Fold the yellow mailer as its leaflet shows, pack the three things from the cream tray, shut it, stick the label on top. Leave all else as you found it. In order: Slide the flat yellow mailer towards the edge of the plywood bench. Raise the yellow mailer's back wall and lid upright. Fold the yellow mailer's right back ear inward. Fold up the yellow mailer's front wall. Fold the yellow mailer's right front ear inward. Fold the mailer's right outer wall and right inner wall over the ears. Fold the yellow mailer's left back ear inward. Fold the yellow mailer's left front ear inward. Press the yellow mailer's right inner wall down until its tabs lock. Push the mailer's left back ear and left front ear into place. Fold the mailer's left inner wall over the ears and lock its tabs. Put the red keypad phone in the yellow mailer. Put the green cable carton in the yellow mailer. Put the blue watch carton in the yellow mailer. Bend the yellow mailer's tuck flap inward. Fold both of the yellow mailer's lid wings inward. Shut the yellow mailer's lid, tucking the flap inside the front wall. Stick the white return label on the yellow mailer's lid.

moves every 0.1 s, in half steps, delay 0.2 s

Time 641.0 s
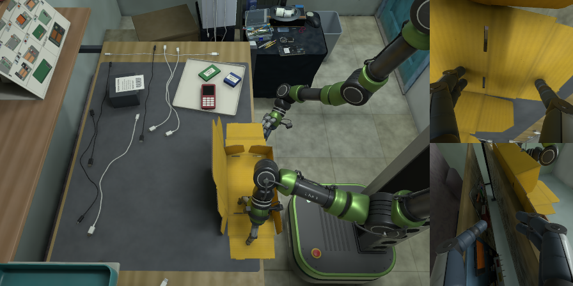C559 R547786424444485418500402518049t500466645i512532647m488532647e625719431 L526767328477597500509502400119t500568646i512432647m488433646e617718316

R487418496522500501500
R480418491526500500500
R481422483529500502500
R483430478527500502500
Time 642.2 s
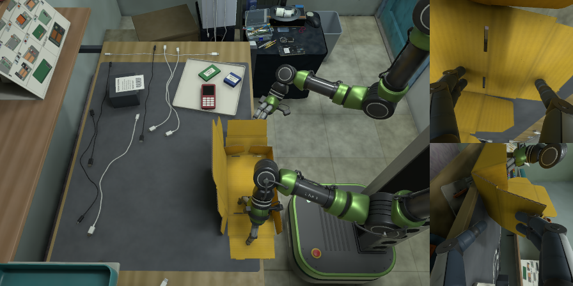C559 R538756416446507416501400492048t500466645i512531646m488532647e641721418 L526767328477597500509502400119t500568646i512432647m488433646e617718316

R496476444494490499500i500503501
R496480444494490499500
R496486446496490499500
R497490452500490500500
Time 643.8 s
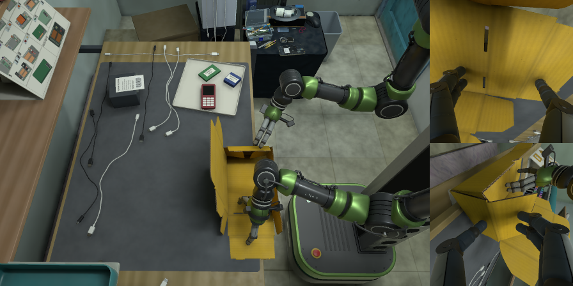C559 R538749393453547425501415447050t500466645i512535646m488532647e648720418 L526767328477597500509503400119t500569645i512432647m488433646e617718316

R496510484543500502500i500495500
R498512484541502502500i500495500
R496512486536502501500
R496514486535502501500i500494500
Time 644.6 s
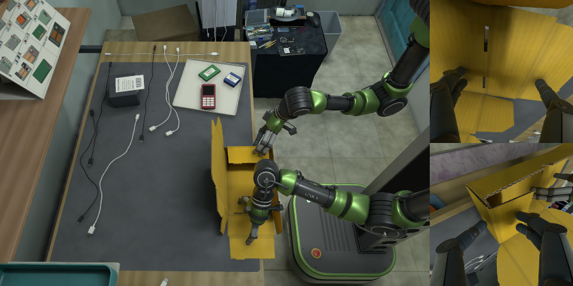C559 R538751390451574454501447415049t500466645i512532647m488532647e646720421 L526767328477597501509503400119t500569645i512432647m488433646e617718316

R498552498500502502500 Li500544502
R498556502488502502500
R496544503486500500500i500497501
R496526501492500499500
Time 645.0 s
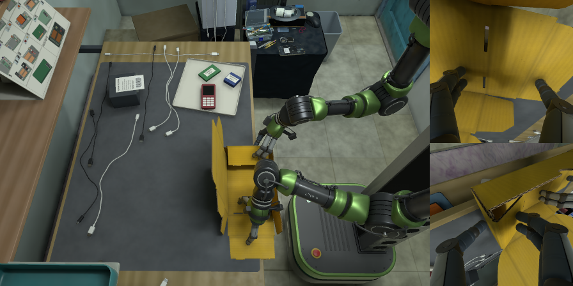C559 R538757390449575459501452412049t500466645i512532646m488532647e647720421 L526767328477597500509503400119t500569645i512433647m488433646e617718316

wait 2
Li500543502
hold
R497510496508500499500t500505500i500499500m500495500
R497512494522500497500
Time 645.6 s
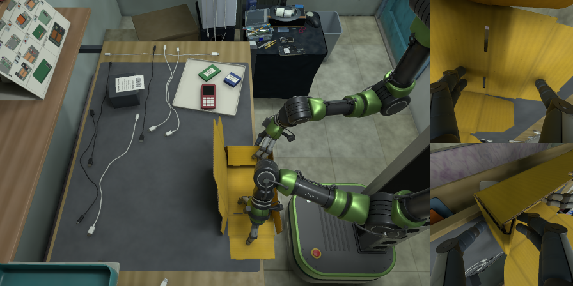C559 R538760390449573455501448415049t500466645i512533647m488532647e649720421 L526767328477597501509503400119t500569645i512433647m488433646e617718316

R497514490534498495500t500505500i500499500m500495500
R494516489542498494500t500505500i500499500m500500499
R495518491543496489500t500502500i500499500
R491522493544496485500t500509498i500492499m500492499
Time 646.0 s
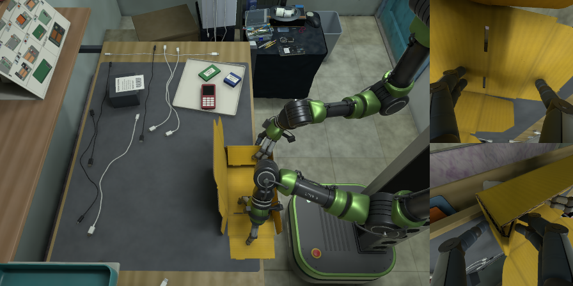C559 R538761390449577461501456410044t500471645i512534646m488530647e647720421 L526767328477597500509503400119t500569645i512433647m488433646e617718316

R490524498543496479500t500517494i500482497m500484497
R488528498543496477500t500524490i500476495m500478495
R488530500539498478500i500479496m500480495
R488532504535500480500
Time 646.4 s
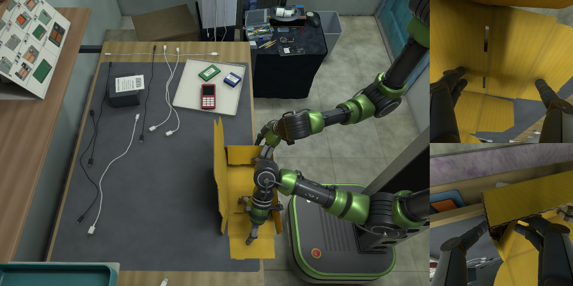C559 R537762390455587480501478402039t500474645i512534645m488528645e639721419 L526767328477597500509503400119t500569645i512433647m488433646e617718316

R489534508528500486500t500518493i500484498m500485498
R490536512523500488500t500514495i500487499m500489499
R490536516t500510497i500490500m500491500
R493536517t500505499i500493501m500494501
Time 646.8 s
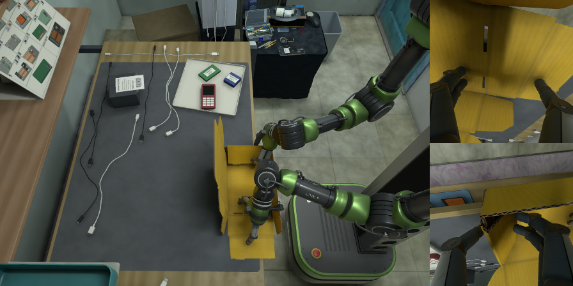C559 R537762389463593493501493400038t500475644i512533644m488527644e632720415 L526767328476597500509502400118t500568646i512433647m488433646e617718316

R493534517
R493534517t500502500i500492501m500492501 Li500542502
Rt500499500i500493501m500492500 Lt500487503
R494534515510502497500t500499500
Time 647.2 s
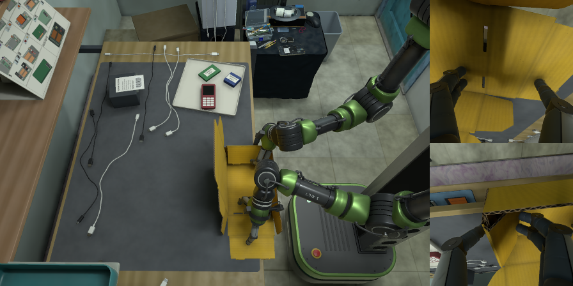C559 R536762390465593495501496400040t500477644i512536644m488532645e631720414 L526767328476597500509502400117t500567646i512433647m488433646e617718316

Rm500491500
Lt500488503
Ri500491502
hold
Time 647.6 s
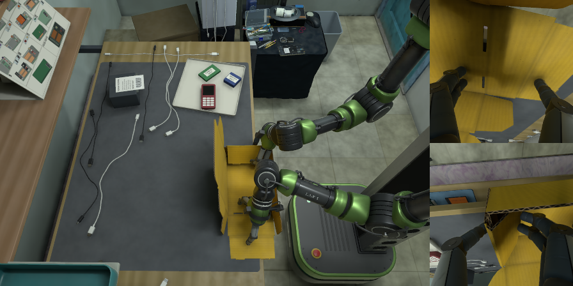C559 R536762391464593495502496400043t500476644i512538644m488534646e631720415 L526767328477597500509502400117t500567646i512433647m488433646e617718316

hold
R494530513499504496500 Lt500489502
R494530515487504496500 Li500541502
R494528517479502497500 Li500541503
R494524515477502497500 Lt500489503
hold
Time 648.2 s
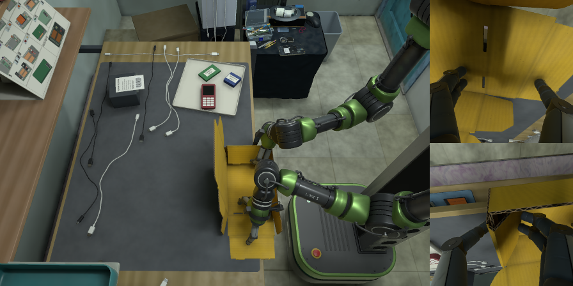C559 R536762391465593491502491400044t500476644i512540645m488535646e632720415 L526767328477597500509503400117t500568645i512433647m488433646e617718316

R493520509495502497500 Lt500489503i500540503
hold
Lt500489503
Li500539503
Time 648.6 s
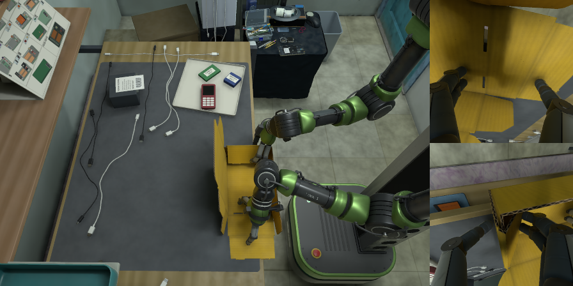C559 R536763392465592480502479402045t500476644i512541646m488537647e634721417 L526767328477597501509503400118t500568645i512434647m488433646e617718316

Lt500490503
hold
R495518507506504499500
R495520507516504498500
R495520505526504498500 Li500538503
R494522503534502497500
R494526503534502497500 Lt500490503
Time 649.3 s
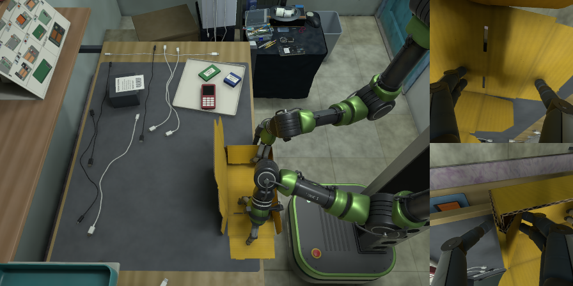C559 R536763392465592481502480402045t500476644i512541646m488537647e634721417 L526767328477597501509503400118t500568645i512434647m488433646e617718316

R494528503528502498500
Lt500491503
Li500537503
hold
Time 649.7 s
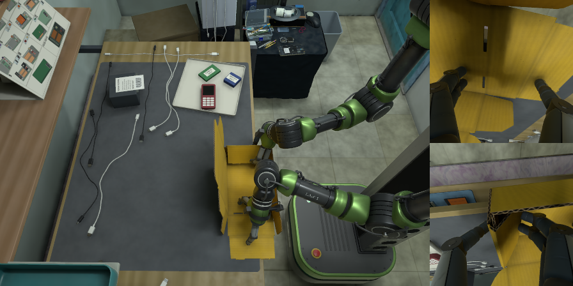C559 R536762391465593494502495400044t500476644i512539645m488535646e631720415 L526767328477597500509503400117t500568646i512434647m488433646e617718316

Lt500491503i500537504
hold
hold
Lt500492503i500536504
hold
Lt500492502
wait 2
Lt500493502i500535504
hold
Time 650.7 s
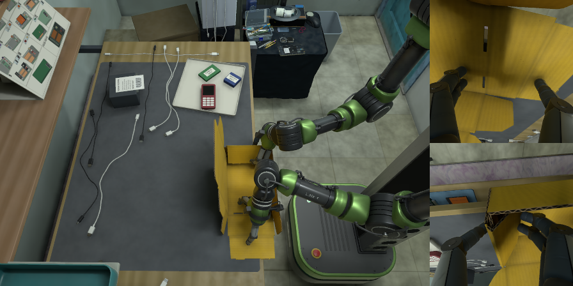C559 R536762391464593496502496400043t500476644i512539645m488535646e631720415 L526766328477597500509503400117t500568646i512434647m488433646e617718316

hold
Lt500493501
Li500534503
hold
Lt500494502
hold
hold
Li500533503
hold
Li500532503
hold
Li500532504
Li500531504
hold
hold
Lt500494502
Li500531504
Li500530504
Lt500495502
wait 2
Lt500495502i500529504
hold
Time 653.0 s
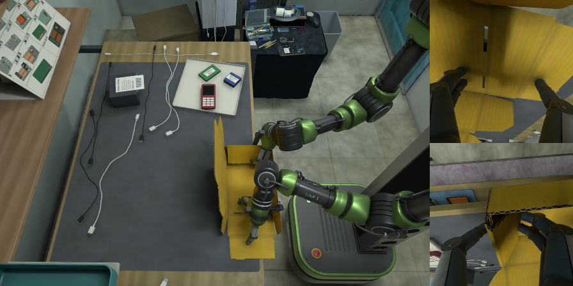C559 R536762391464593496502496400043t500476644i512539645m488535646e631720415 L526767328477597500509503400118t500568646i512434647m488433646e617718316

hold
hold
hold
Li500528504
hold
Lt500496501
hold
Li500527504
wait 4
Li500526504
Lt500497501
hold
hold
hold
Li500525504
hold
hold
hold
Lt500498502i500525505
Li500524505
hold
hold
Lt500499500
hold
Li500523504
Lt500499500
hold
hold
hold
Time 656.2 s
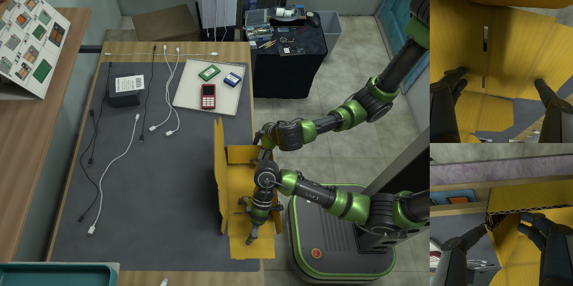C559 R536762391464593496502496400043t500476644i512539645m488534646e631720415 L526766328477597501509503400117t500568646i512433647m488433646e617718316

Lt500499500i500522503
Lt500500501
Lt500500501
Lt500500501
L505534493t500494499i500515501m500507500
L505512491t500489499i500515500m500513500
L504488487500502498500t500489500i500514501m500513500
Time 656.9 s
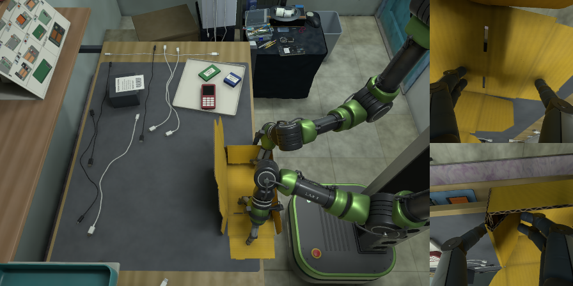C559 R536762391464593496502496400043t500476644i512539645m488535646e631720415 L526767328477597500509502400118t500568646i512434646m488433646e617718316

R496530511 L506470487512506500500t500486501i500517502m500512500
L504458487525510502500t500486500i500515501m500513500
L506456487535512503500t500488500i500512500m500513500
L506458485537514505500t500488500i500512500m500512500
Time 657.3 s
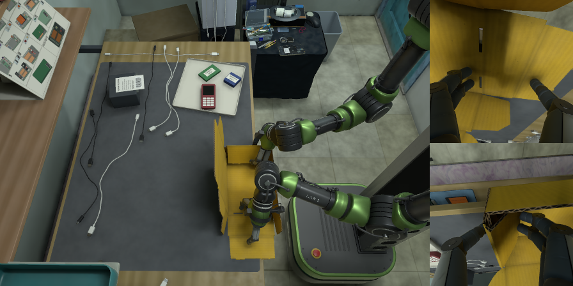C559 R536762391465594496502497400042t500476644i512537644m488534646e631721415 L526765326478597502508504400094t500557645i512445647m488447646e618719315

L501464482539514504500t500488500i500512500m500512500
L496468476539514504500t500488500i500512500m500505500
L492474473539514502500t500495500i500505500m500505500
L489482469539514502500t500495500i500505500m500504500
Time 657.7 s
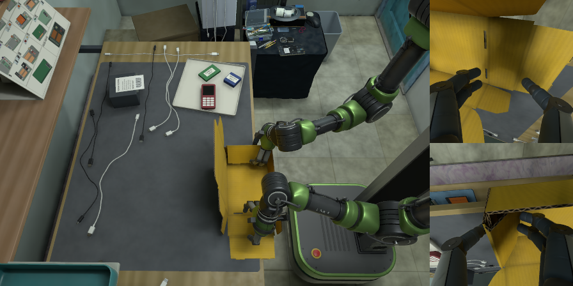C559 R536762391465594496502497400042t500476644i512537644m488534646e631720415 L528757324477594524500525403065t500542645i512459647m488461646e623719312

L487488468539514502500t500493499i500505499m500507499
L485492466539514504500t500499500i500501500m500501500
L485496466539514504500t500499500i500501500m500501500
L473498468537512502500
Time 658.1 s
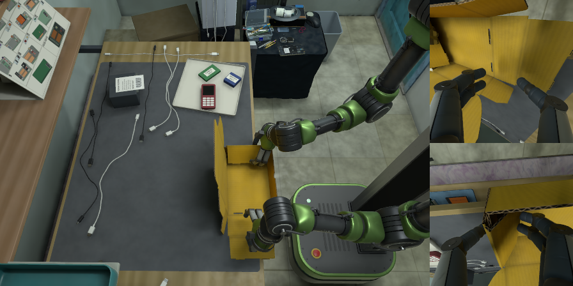C559 R536762391465594496502497400042t500476644i512537644m488534646e631720415 L527753319479585548492547412050t500534645i512467646m488467646e623719309

L447506482533510501500
L418512494527508502500
L402518507522506501500
L397518512522504501500
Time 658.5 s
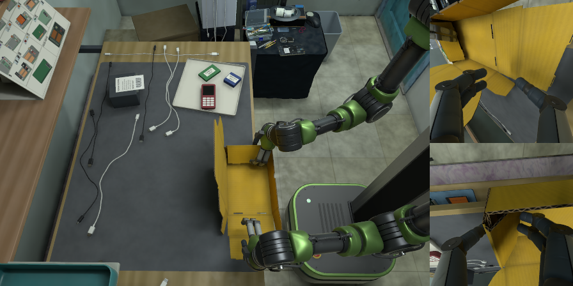C559 R536762391465594496502497400042t500476644i512537644m488534646e631720415 L522752314482572567485565426049t500533645i512467646m488468646e618718305

L396516518522504501500
L406514522522504501500
L436512530524506500500
L469514533528506500500
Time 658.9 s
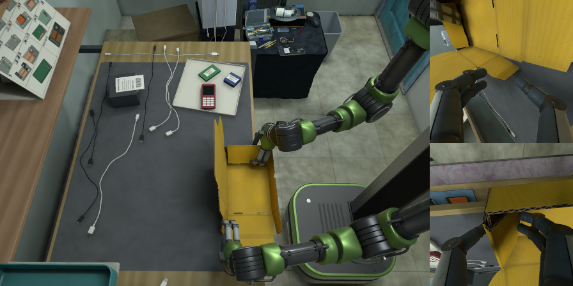C559 R536762391465594496502497400042t500476644i512537644m488534646e631720415 L506755315484561577482575437048t500533645i512467646m488468646e601713301

L493516535530506499500
L507518535531508501500
L515520534531508501500
L528518524526506500500
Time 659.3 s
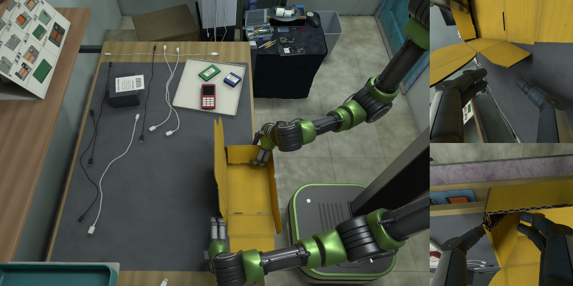C559 R536762391465594496502497400042t500476644i512537644m488534646e631720415 L498757320487548587480585451048t500533645i512467646m488468646e592708299

L549510501
L568500482502500500500
L574494481496500503500
L572490495497500505500
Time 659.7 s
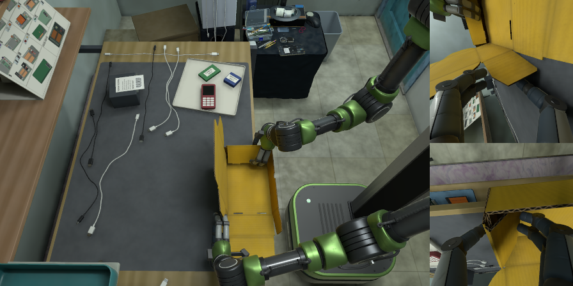C559 R536762391465594496502497400042t500476644i512537644m488534646e631720415 L502759324491533594478591465048t500533645i512468646m488468646e594709298

L576490521497500509500
L580490547494498511500t500501500
L574496572486496514500
L556500589480494513500
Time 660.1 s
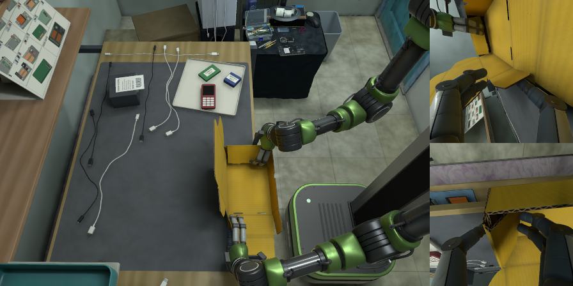C559 R536762391465594496502497400042t500476644i512537644m488534646e631720415 L515757322489535593475590464048t500533645i512468646m488468646e608715300

L531504598479494511500
L507506596485494506500
L481508586
L462510572500500500500
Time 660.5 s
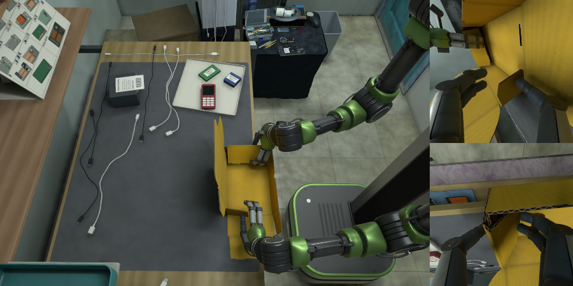C559 R536762391465594496502497400042t500476644i512537644m488534646e631720415 L526757335483543589470583454049t500534645i512468646m488468646e625720307

L452510554504502501500t500499500
L455508537
L467506521
L489502506
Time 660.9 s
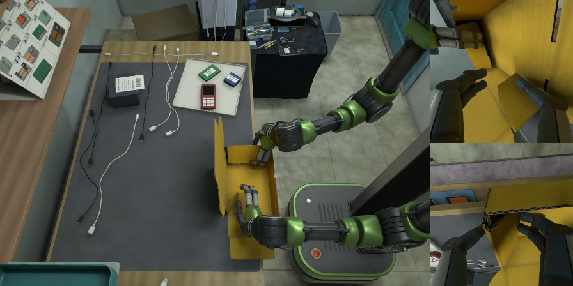C559 R536762391465594496502497400042t500476644i512537644m488534646e631720415 L522758348482545587469582452049t500534645i512468646m488468646e623719308

L524496482
L548490456
L549488426504502497500t500500501
L542488403508504497500
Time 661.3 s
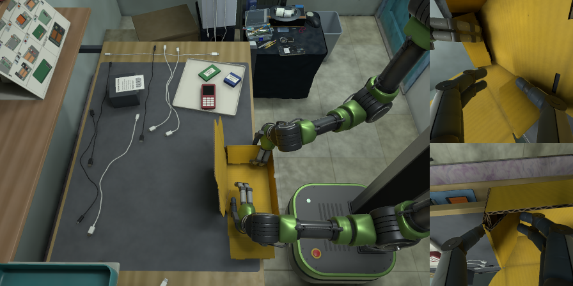C559 R536763391465594496502497400042t500476644i512537644m488534646e631720415 L519759349482544588469582452048t500533645i512468646m488468646e620719309

L543492394511504494500
L551498395509504493500
L559500398509502491500t500500499
L566500405507502491500
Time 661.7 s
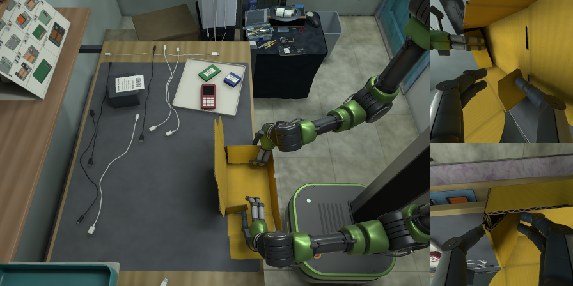C559 R536763391465594496502497400042t500476644i512537644m488534646e631720415 L528756334484541590469584456049t500534646i512468646m488468646e626720307

L579502419506502489500
L590502440506504489500
L602500464506504489500
L609500487509504491500
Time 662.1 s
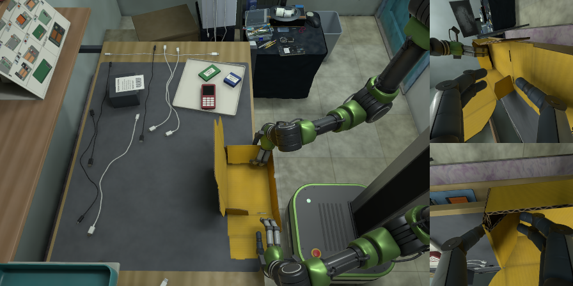C559 R536763391465594496502497400042t500476644i512537644m488533646e631720415 L539756317487537592473588460048t500533645i512468646m488468646e631720306

L607500512509502491500
L591500539509502491500
L554500573506504489500
L513502587507504491500
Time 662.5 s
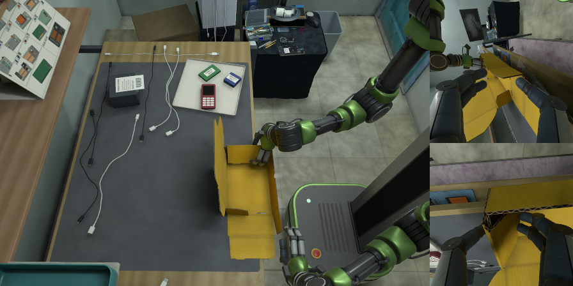C559 R536763391465594496502497400042t500476644i512537644m488534646e631720415 L558756312490534594477591465049t500533645i512468646m488468646e641721310

L476506568
L451510534
L429504499
L413498485498500498500
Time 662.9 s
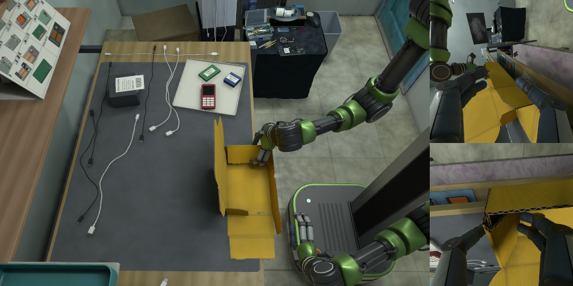C559 R536763391465593496502497400042t500476644i512537644m488534646e631720415 L564756324493530595481593469049t500533645i512468646m488468646e648720313

L405496500492498499500
L407496526488496500500
L420498557486496500500
L437498578488498500500
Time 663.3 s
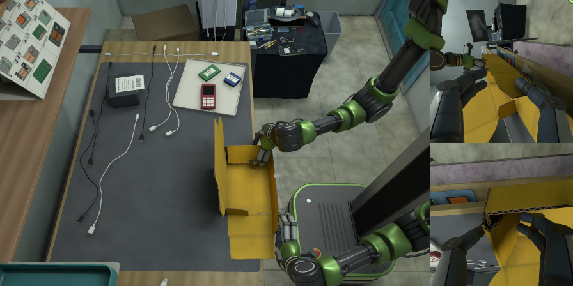C559 R536763391465594496502497400041t500476644i512537644m488533646e631720415 L551756324493531595482593468048t500533645i512468646m488468646e637721308

L463500591492498499500
L490504593
L517504584504500501500t500501501
L535504572508500501500
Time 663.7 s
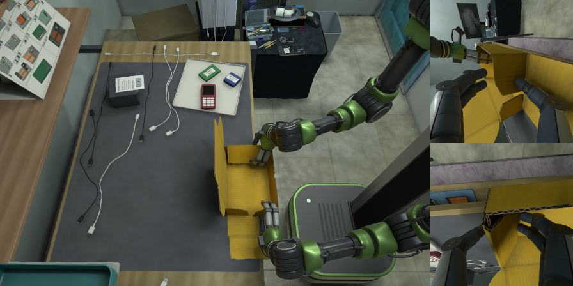C559 R536763391465594496502497400041t500476644i512537644m488533646e631720415 L539756334492538592483591461048t500533645i512468646m488468646e631720307

L545504554510502500500
L542506536510502500500t500499500
L527504520
L507502505502500500500
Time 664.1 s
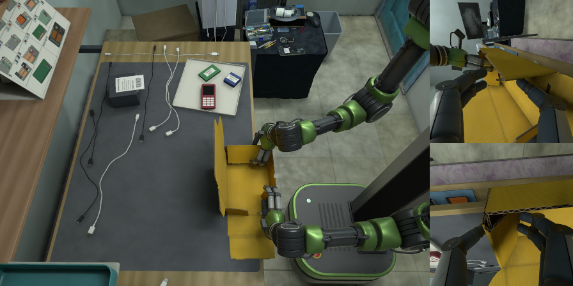C559 R536763391465594496502497400041t500476644i512537644m488533646e631720415 L544756347492535593482592464050t500535646i512468646m488468646e637721309

L471498484494498499500
L447496457488498498500t500498499
L444494426492498499500
L458494413500500498500t500499500
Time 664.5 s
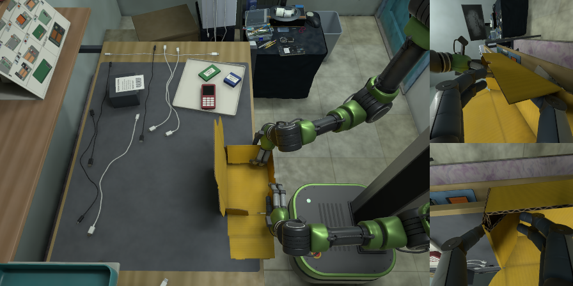C559 R536763391465594496502497400041t500476644i512537644m488533646e631720415 L546756348492533594482592466049t500534646i512468646m488468646e639721309

L478496437
L489498469t500501500
hold
hold
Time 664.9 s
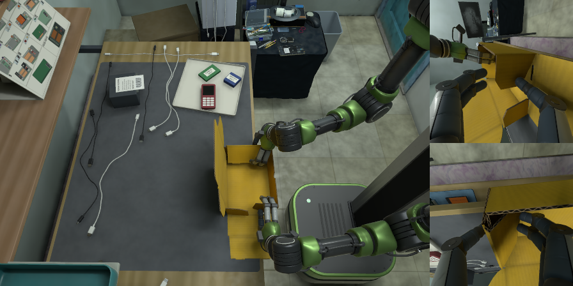C559 R536763391465594496502497400041t500476644i512537644m488533646e631720415 L539755335492535593483592464048t500533645i512468646m488468646e630720307

hold
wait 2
L495502505
L493502507
hold
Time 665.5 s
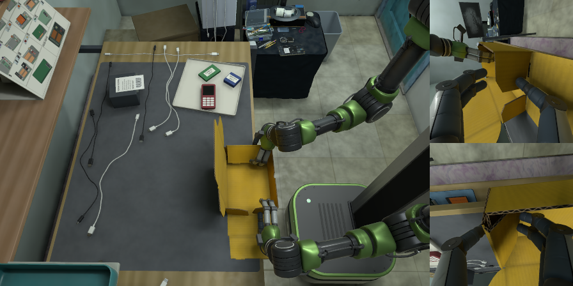C559 R536763391465594496502497400041t500476644i512537644m488533646e631720415 L539755334492535593483592464049t500534645i512468646m488468646e630720307

L495502505
hold
hold
hold
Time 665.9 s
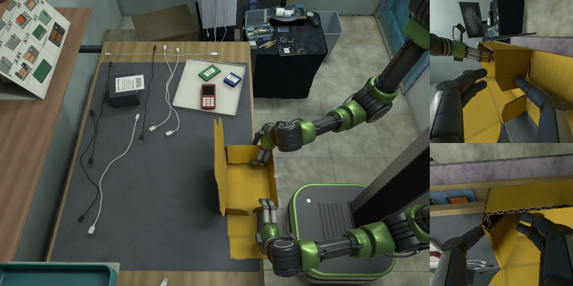C559 R536763391465594496502497400041t500476644i512537644m488533646e631720415 L538755335492535593483592464049t500534645i512468646m488468646e629720307

L497494496496508513500t500503500i500497500m500497500
L497486490491516524500t500511500i500488500m500488500
L498482486489522532500t500513500i500486500m500486500
L498480486487524534500i500489500
L496478486487524536500
